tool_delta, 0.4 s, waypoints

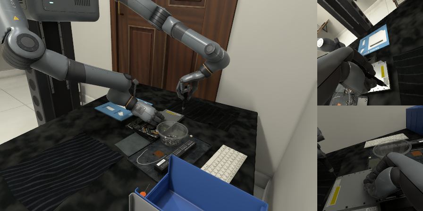R 40 427 751, 64 63 45, 58 -1 -81, 0, tips 17 38 122, 24 49 124, 6 44 71, -13 40 63. L 150 341 816, -6 100 -5, 98 5 -20, 7, tips 16 -34 123, 24 -57 124, 6 -59 124, -14 -43 56. Base. Camera 960, 3 44 90, 100 -7 0

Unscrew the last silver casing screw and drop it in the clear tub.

R498500501500500500500t499502500i500502500m500500501r500500500 L500498501497498446493t505465483i499518492m500519490r500500500 B500500500
